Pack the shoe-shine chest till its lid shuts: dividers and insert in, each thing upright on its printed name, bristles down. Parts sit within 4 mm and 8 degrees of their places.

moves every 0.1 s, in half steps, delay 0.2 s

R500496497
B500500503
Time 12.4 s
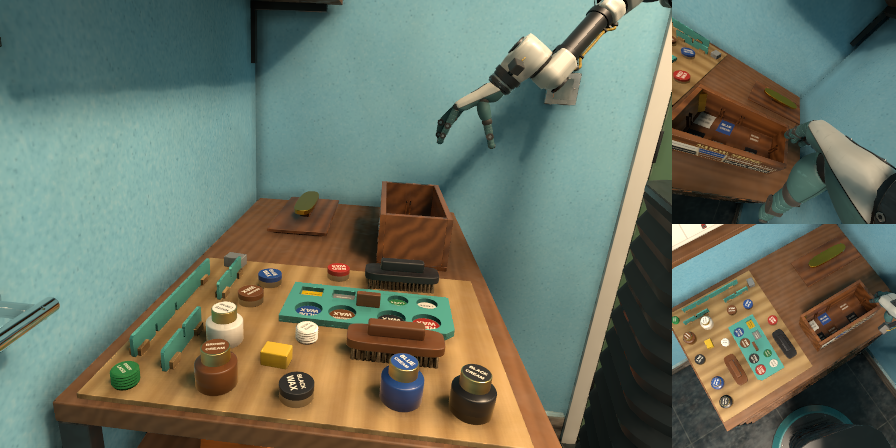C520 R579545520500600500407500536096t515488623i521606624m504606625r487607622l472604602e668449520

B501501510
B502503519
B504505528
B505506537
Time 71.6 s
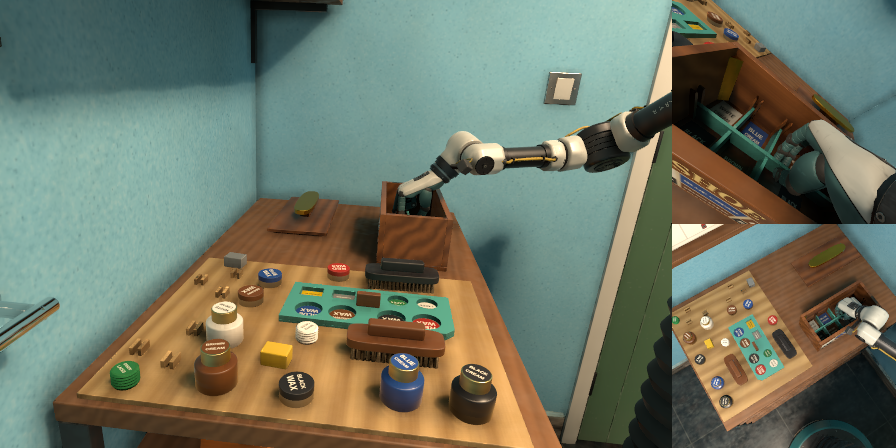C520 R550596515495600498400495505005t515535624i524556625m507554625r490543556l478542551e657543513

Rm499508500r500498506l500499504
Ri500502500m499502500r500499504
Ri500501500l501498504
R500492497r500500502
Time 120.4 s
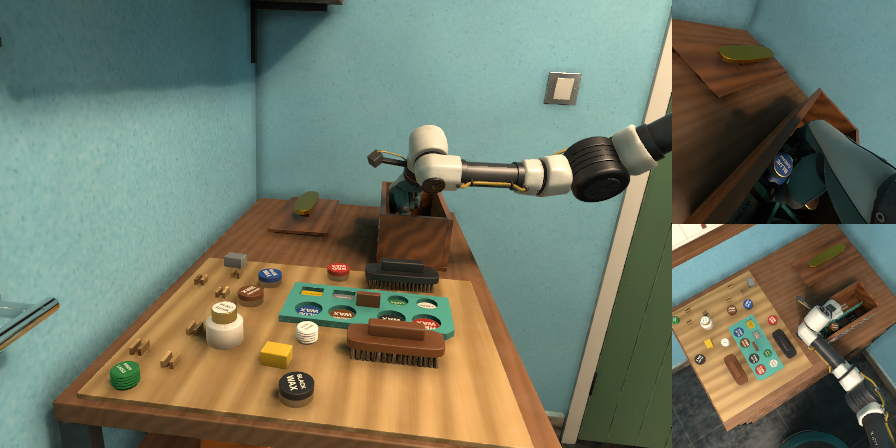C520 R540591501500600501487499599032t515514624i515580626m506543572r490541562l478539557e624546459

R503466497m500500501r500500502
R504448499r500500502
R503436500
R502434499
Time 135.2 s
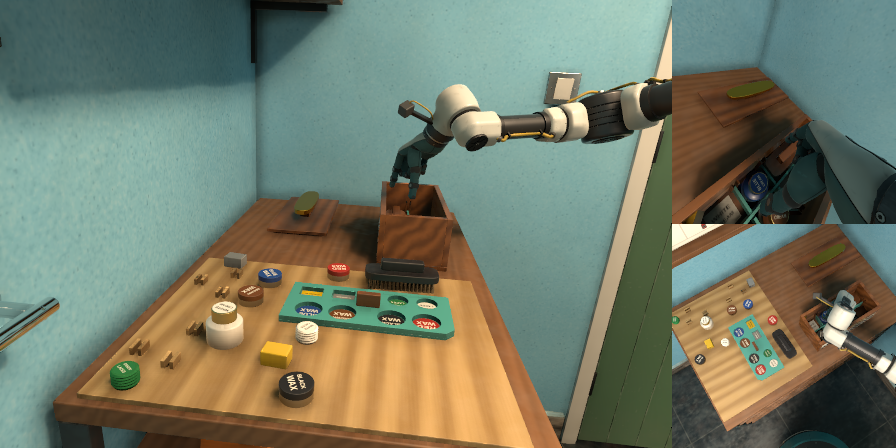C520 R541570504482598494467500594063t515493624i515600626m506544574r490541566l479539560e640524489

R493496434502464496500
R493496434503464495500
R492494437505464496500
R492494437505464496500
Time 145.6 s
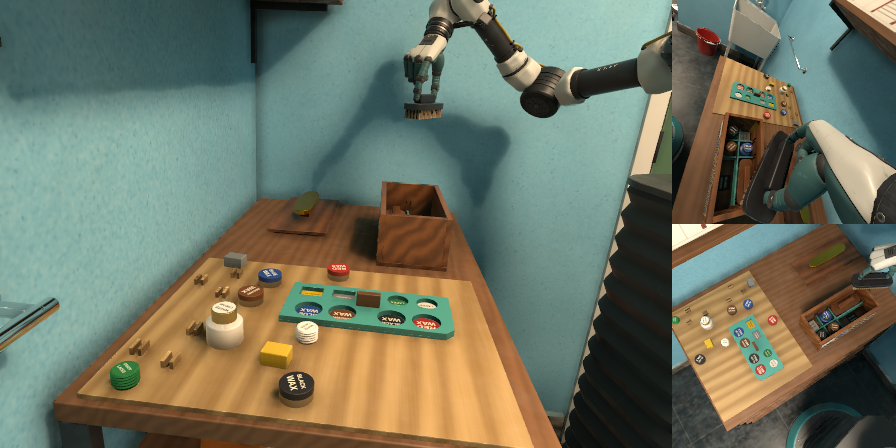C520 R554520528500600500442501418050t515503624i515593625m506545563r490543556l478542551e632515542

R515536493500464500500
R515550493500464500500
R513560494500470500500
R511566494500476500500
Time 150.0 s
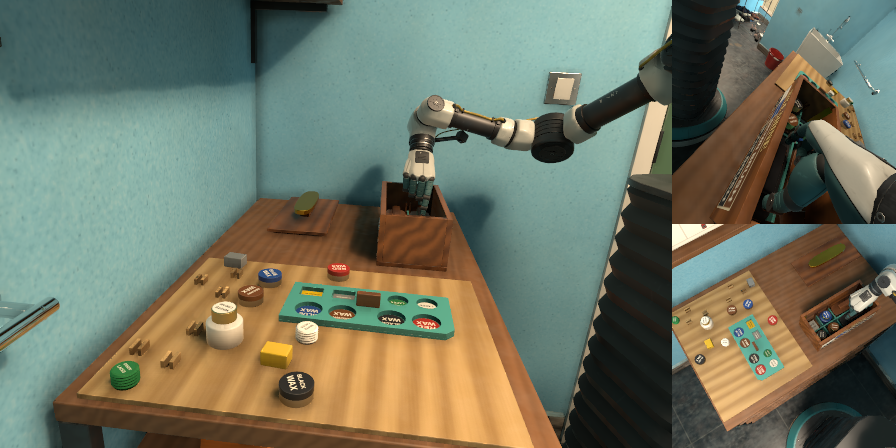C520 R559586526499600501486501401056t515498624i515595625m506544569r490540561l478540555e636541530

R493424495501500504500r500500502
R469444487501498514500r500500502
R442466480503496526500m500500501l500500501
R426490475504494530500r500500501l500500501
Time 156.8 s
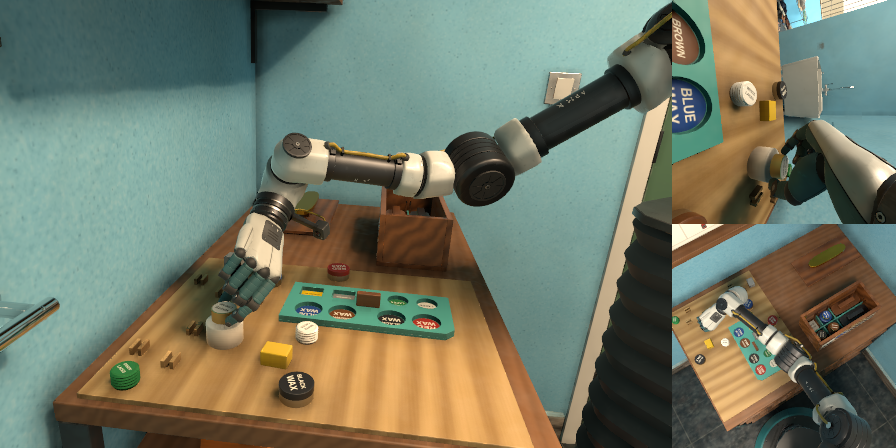C520 R465592398441577475538500408023t515520624i515573625m506544574r490540566l479539560e560543434

Rt500504500i499500500
Rt500501500
Rt500504499i501494499
Rt500508498i501488497m500500497r500500497l500500498
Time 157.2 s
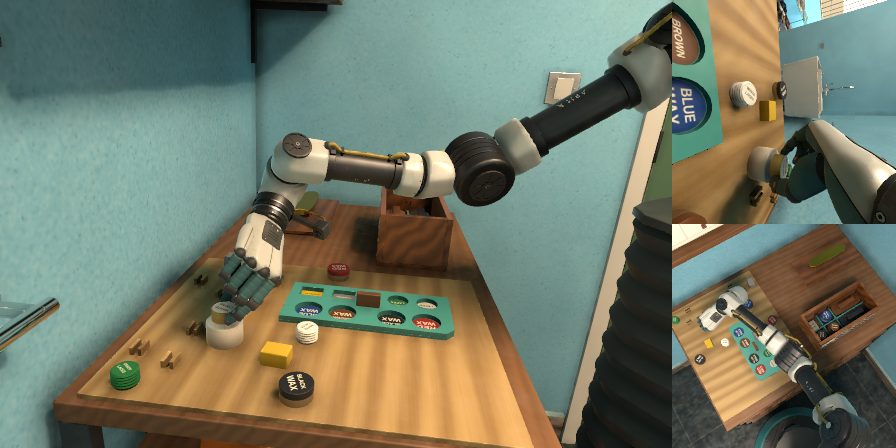C520 R465592398441577475538500408019t516523625i515571626m506544574r490540566l479539560e560543434

Rt501512497i502485496l501500497
R504494499m500500497r500500497
R504480499t501513497m500500497r500500497l501501497
R504460502500498500500i501488497m500500497r500500497
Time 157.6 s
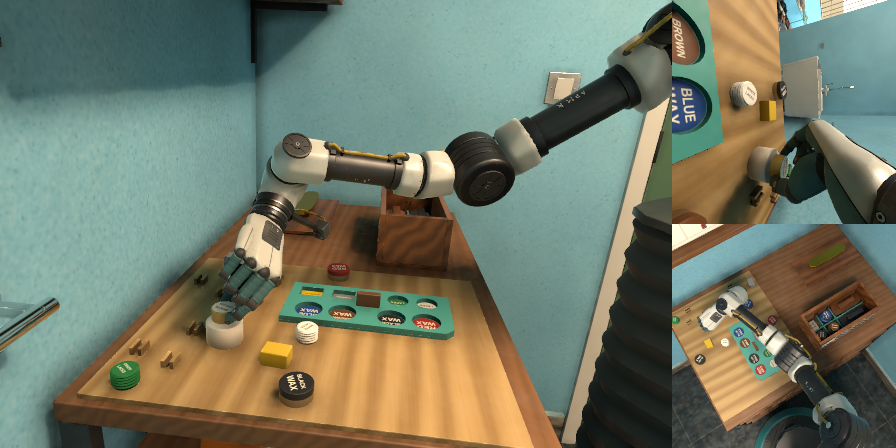C520 R465592398441577475538500408017t516524624i515569625m506544572r490540563l479539557e560543434

R513440513500494500500t500512497m500500497r500500497l500500498
R523430525500488500500m500500497r500500497l500500498
R533426540500482500500
R538426549498478501500m500500497r500501498l500501498
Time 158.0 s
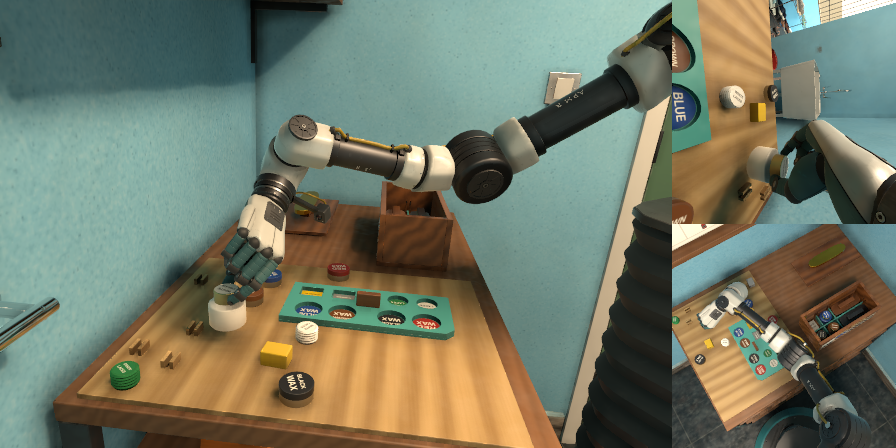C520 R466583399442577474541500409017t516524624i515569625m506544568r490540560l479540554e561543438

R539428551498478501500
R536432548500478500500
R533438543500480500500m500501498r499501499l500501499
R528448534499484498500
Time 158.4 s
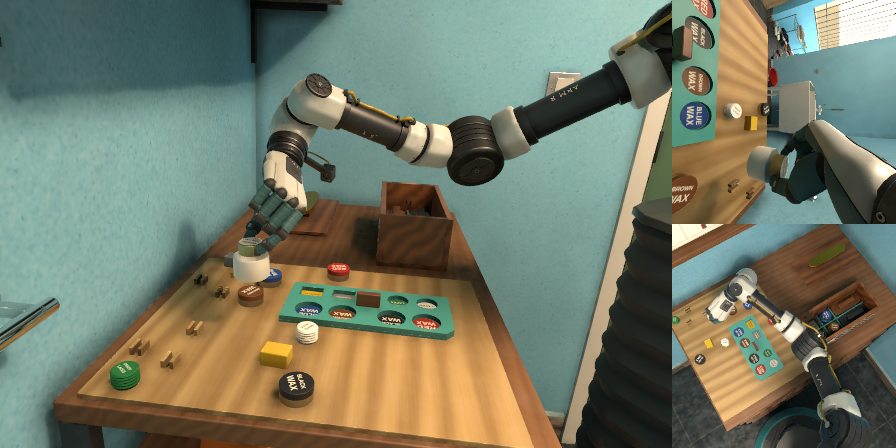C520 R474568409446576465554500416017t516524624i515569625m506544565r490541558l479541552e563539451

R523462525499488498500
R515472516500492500500t499512497r500501499
R509484508
R504492502500498500500
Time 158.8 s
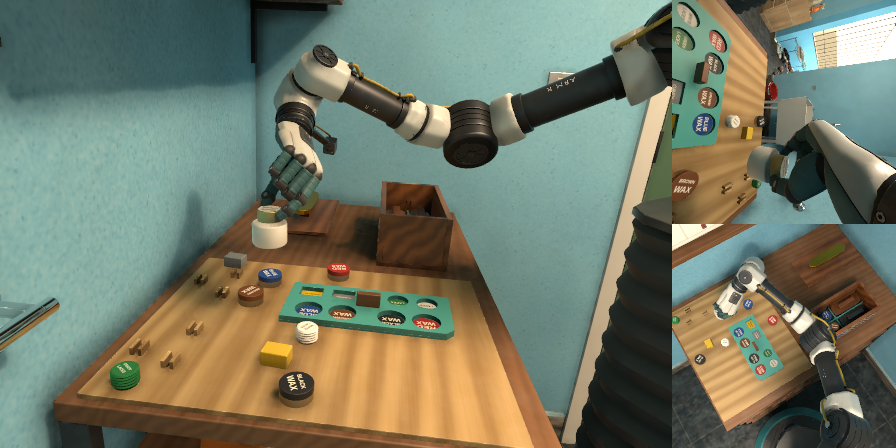C520 R479559416450576459563500422017t516524624i515568625m506545563r490542557l478542552e563532459

hold
hold
hold
B495499498
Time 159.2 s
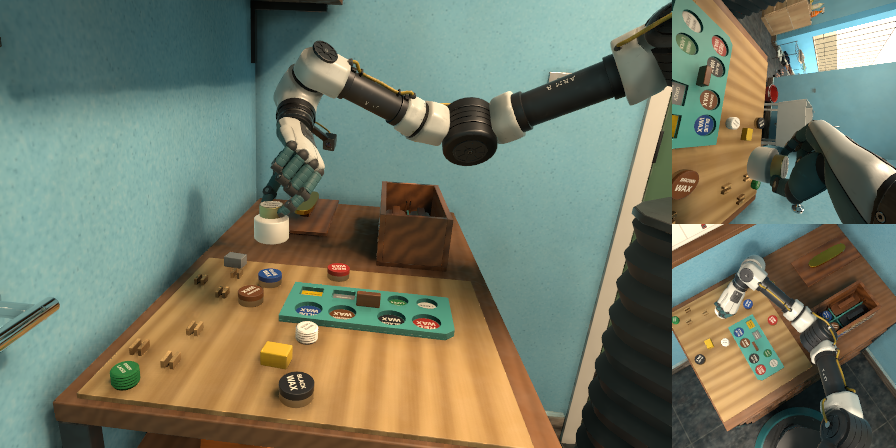C520 R479558417451576459564500423017t515524624i515568625m506545563r490542556l478542551e563531460

B485497495
B474494492
B465492489
B457490486
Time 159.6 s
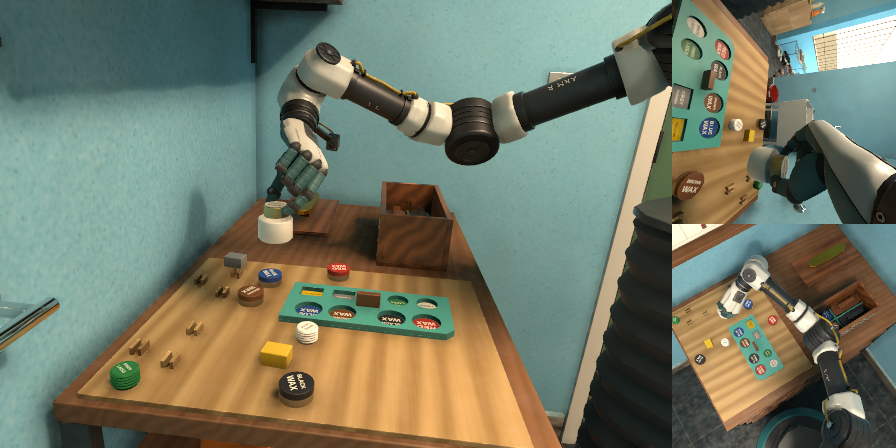C520 R482558420451577459563500423017t515524624i515568625m506545563r490542556l478542551e566531463

B450489484
B446488482
B445488482
B445488482
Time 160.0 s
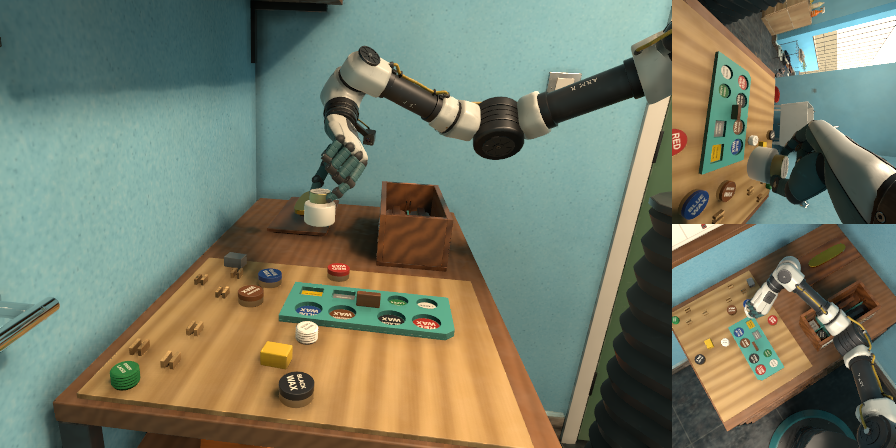C520 R500558442449576461560500420017t515524624i515568625m506545563r490542556l478542551e583531479

B447488482
R503496497 B452489484
B459491487
B467493489
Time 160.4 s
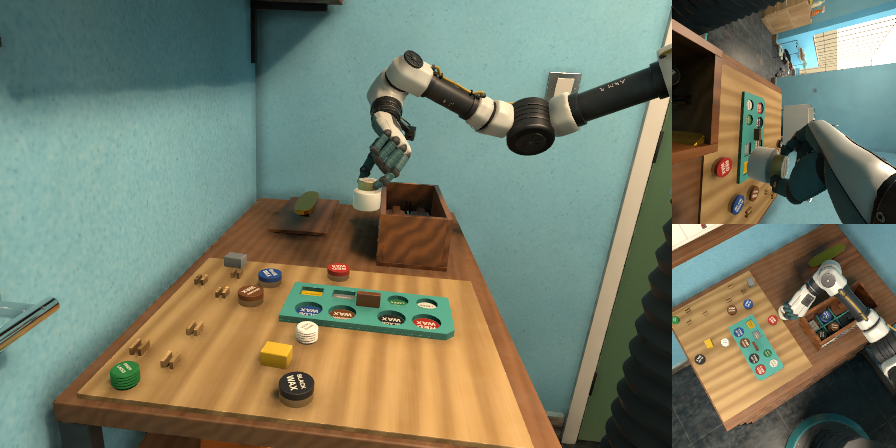C520 R522558466446576464555500417017t515524624i515568625m506545563r490542556l478542551e606531498

B477495492
B487497496
hold
hold
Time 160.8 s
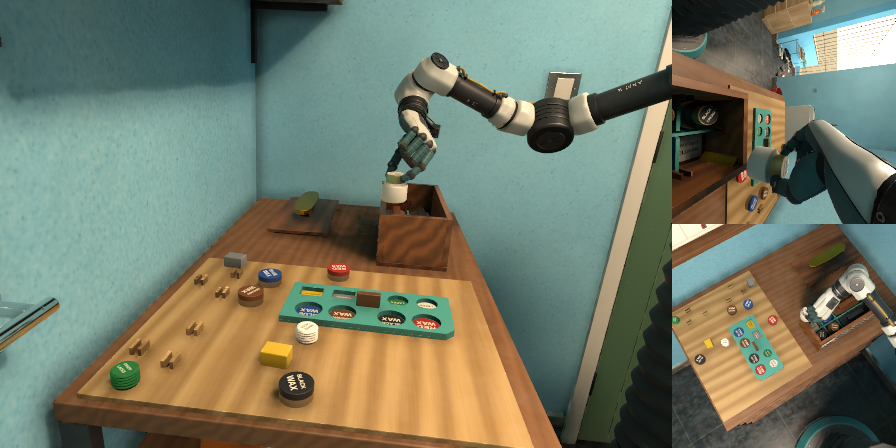C520 R535557479445576466553500415017t515524624i515568625m506545563r490542556l478542551e622532509

hold
hold
hold
hold
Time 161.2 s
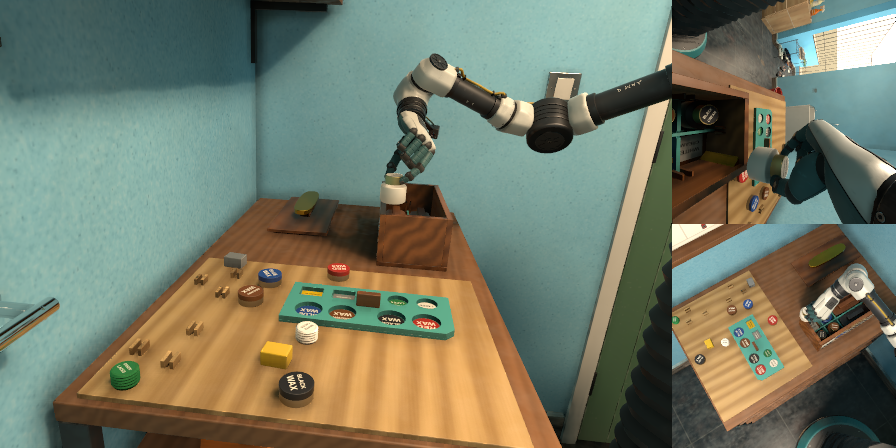C520 R534558478445577466553500415017t515524624i515568625m506545563r490542556l478542551e623532510

hold
hold
hold
R510496510500496500500
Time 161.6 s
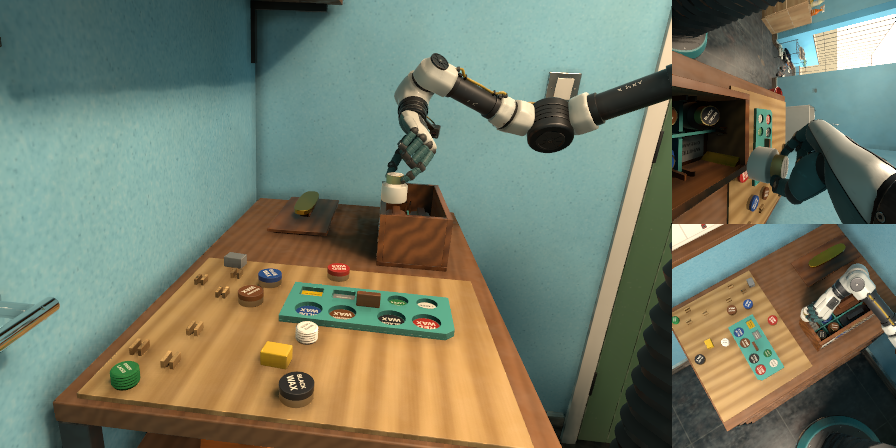C520 R535558479445576466553500415017t515524624i515568625m506545563r490542556l478542551e623531510

R521498522500490500500
R527506530500488500500
R524514527500488500500
R515518516500492500500
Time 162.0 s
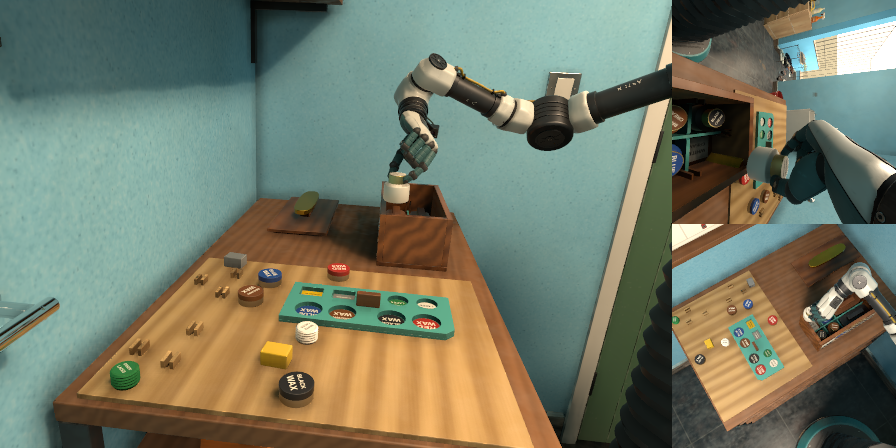C520 R537558482447576463557500418017t515524624i515568625m506545563r490542556l478542551e624530512

R508516504
R504510499
R504500499
hold
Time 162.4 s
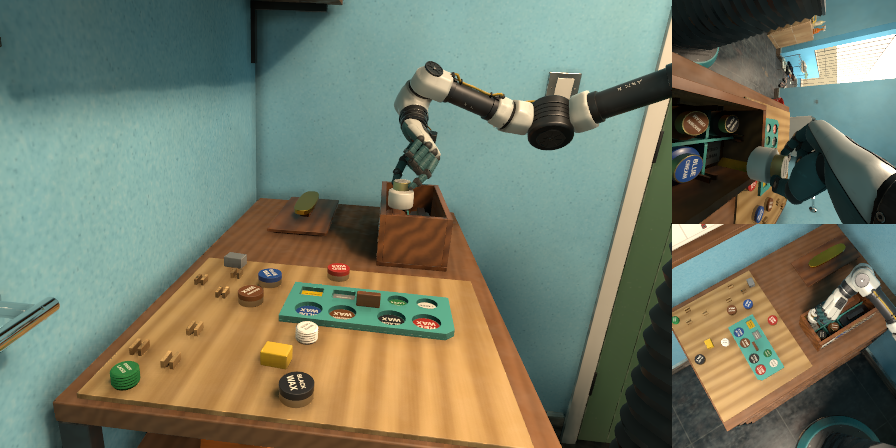C520 R539563485449577461561499421017t515524624i515568625m506545563r490542556l478542551e625530513

hold
hold
hold
R503508497
